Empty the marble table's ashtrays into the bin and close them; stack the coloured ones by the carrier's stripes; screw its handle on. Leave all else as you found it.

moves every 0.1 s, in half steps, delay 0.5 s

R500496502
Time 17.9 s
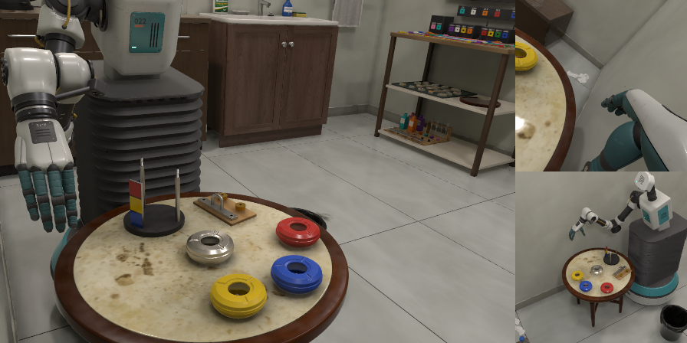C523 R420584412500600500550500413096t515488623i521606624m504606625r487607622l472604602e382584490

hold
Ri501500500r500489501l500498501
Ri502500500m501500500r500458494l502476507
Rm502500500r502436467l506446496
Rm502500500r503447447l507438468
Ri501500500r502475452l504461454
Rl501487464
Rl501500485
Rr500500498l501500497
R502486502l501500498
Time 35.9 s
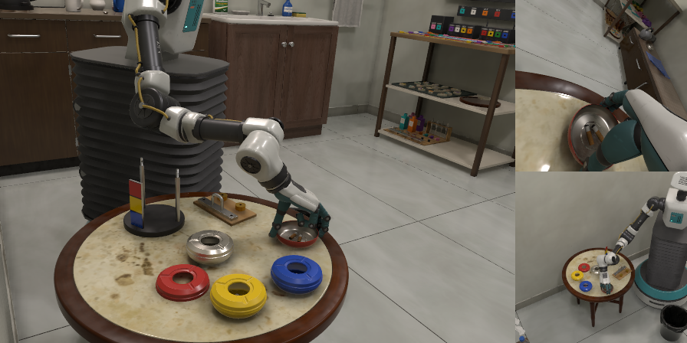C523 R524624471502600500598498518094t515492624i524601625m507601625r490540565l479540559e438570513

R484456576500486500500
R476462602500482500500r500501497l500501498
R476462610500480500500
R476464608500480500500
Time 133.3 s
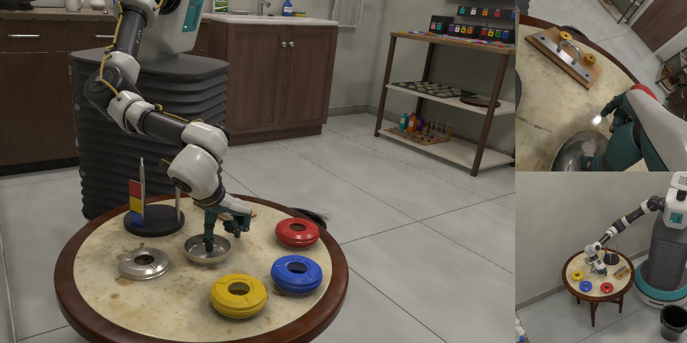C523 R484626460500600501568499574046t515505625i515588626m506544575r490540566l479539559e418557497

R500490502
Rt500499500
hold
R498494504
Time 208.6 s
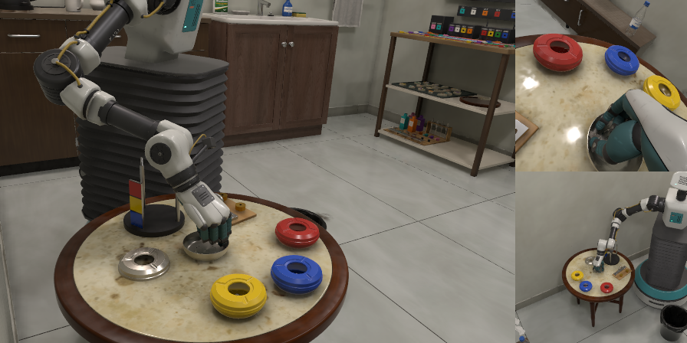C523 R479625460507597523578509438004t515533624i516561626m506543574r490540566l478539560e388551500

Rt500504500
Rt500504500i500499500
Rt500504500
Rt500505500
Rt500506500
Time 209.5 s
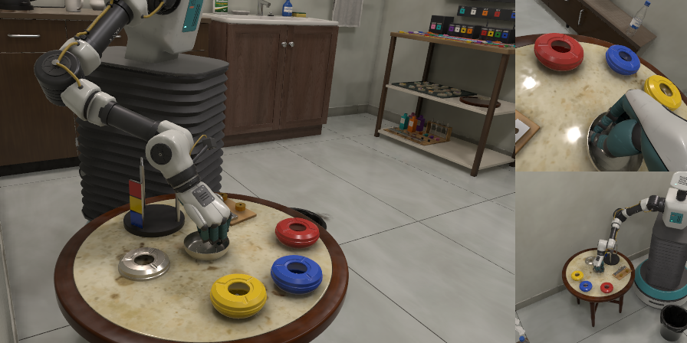C523 R479626461507597523578509438000t515540625i516554626m506543574r490540566l478539560e389551501

Rt503523490
R500496502t503523490i504475488m500500497r500500497
R500494500t505527488i505474487m500500497r500500497l501500497
R498492498498498502500t507532485i506471484m500500497
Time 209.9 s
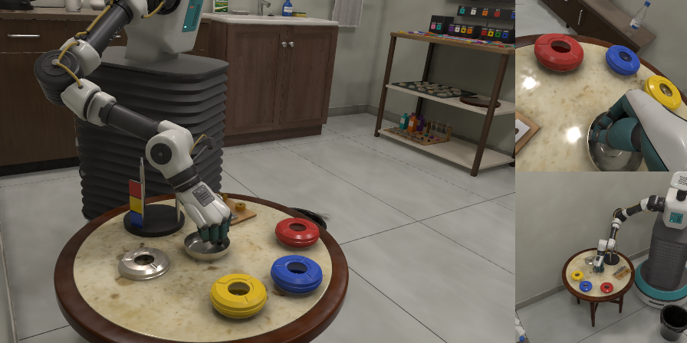C523 R479626461507597523578509438000t515543626i516555626m506544574r490540566l478539560e389551501

R496490498494494506500t508535483i507468481m500500497r500500497
R494492500490490508500t509538480i508465478m500500497r500501497l500500498
R494494500488488510500t510539479i508464477m500500497l500500498
R496496502490486512500t512535481i506472480m500500497r500501497l500501498
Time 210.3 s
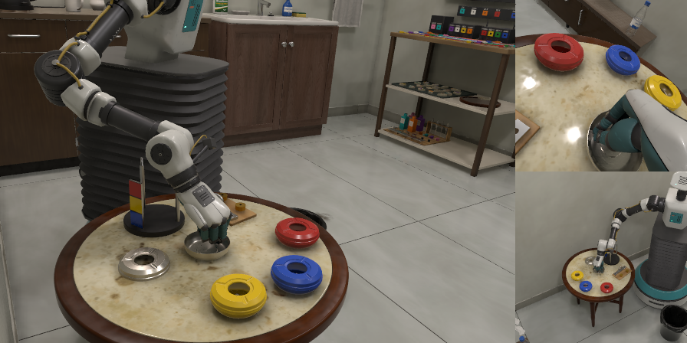C523 R479626461507597523578509438000t511543625i517550625m506544571r490540562l479539557e389551501

R496494500490486512500t511531483i505478484m500500497
R496496500490486512500t507490503i498515506m500499500r500501501l500501501
R496496502490488510500t508506496i501500500m500500498r499501499l500501499
R496496502490490508500t507500498i500504502m500500497r500501497l500501498
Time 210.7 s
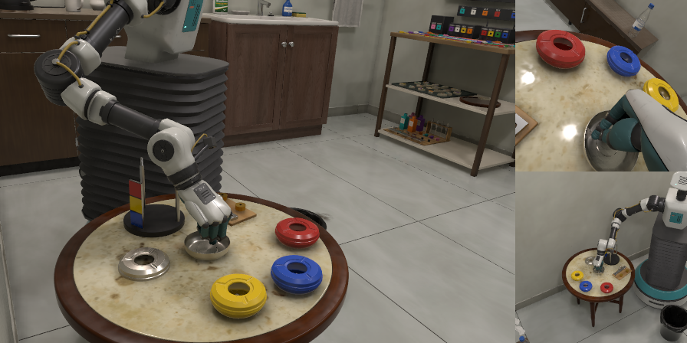C523 R478625460502598518581510442000t508551622i519538620m506545567r490541559l479539554e389551500

R496496502492492506500t506496501i499506503m500500497r500501497
Rt503493502i497509504m500499498r500501499l500501500
Rm500498501r500500502l500500502
Rt504492503i499509503m500498504r500499505l501499504
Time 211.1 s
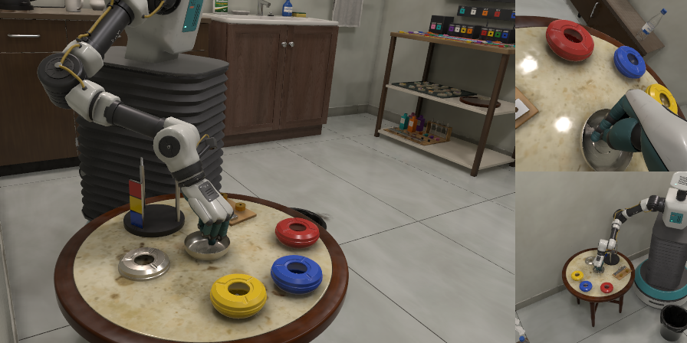C523 R477625459492599511585513449000t508551622i519540621m506546567r490542558l479540553e390553501

Rt504493503i500508503m500498506r500498506l501498505
Rt504494502m500499506r500499505l501499504
Ri501507503r500499504l500499503
Rm500500503l500500502
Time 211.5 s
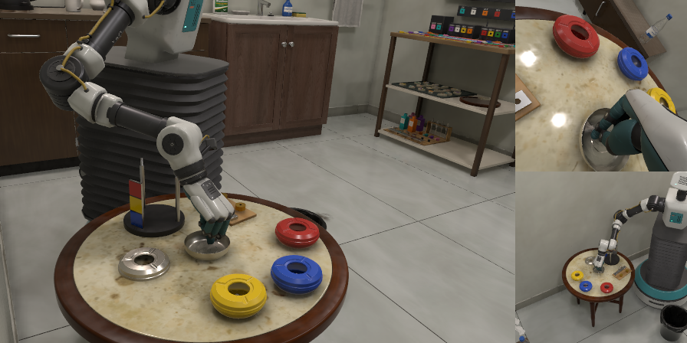C523 R477625459488599506587514453000t509550620i519542623m506546564r490543555l478541550e391554502

Ri501506503
Rt503497501i501505502m500501500r500500499l501500500
R500494500t503495501i501505502m500500499r500500499
R500490500t503490502i501510503m500500501r500500501l500500501
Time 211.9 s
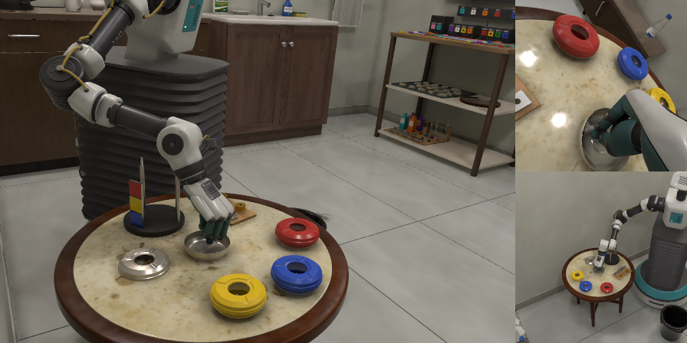C523 R477625459488599506587514453000t509549620i519543623m506543570r490541562l479540556e391554502

R500488502t502484503i500516504m500500503l500500502
R498488504t502484502i500517503m500500503r500500502
R498490502t501490501i498512501r500500502
R498490500t501496501l500500501
R500490502t502499501i498504499
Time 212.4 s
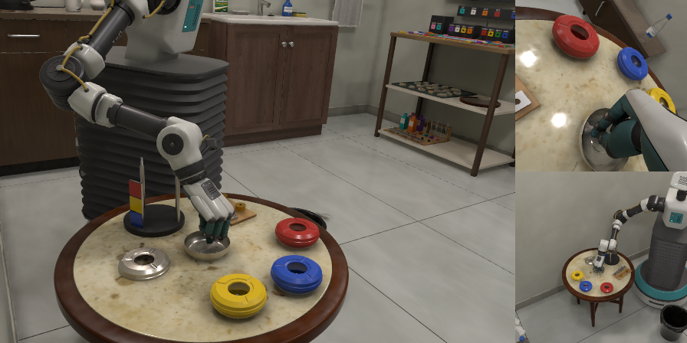C523 R477625459488599506587514453000t509548620i520545624m506544571r490540563l479539557e391554502

R500490502t502501501i498501499
hold
hold
Rt501499500i499499499
